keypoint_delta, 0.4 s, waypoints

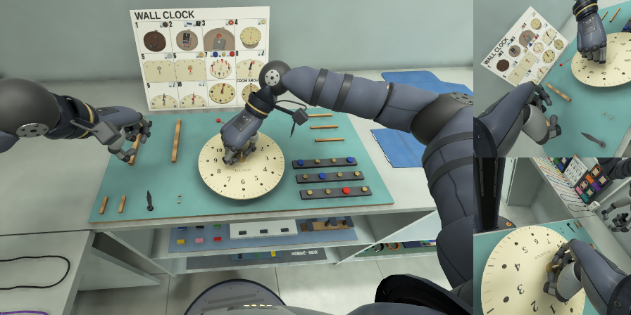R 11 469 344, 1 100 0, -81 1 -59, 10, tips 17 29 106, 18 64 108, 7 44 70, -10 40 62, -21 39 56. L -220 377 305, 0 100 0, -36 0 -93, 11, tips 17 -29 107, 18 -65 108, 7 -44 74, -10 -41 66, -21 -39 60. Camera 517, 0 80 60, 100 0 0

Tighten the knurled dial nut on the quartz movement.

R503500502494500478502500518t501509497i501492496m500500496r500501496l500501497 L500500500502499504498499496t501500500i500500500m500500500r500500500l500500500
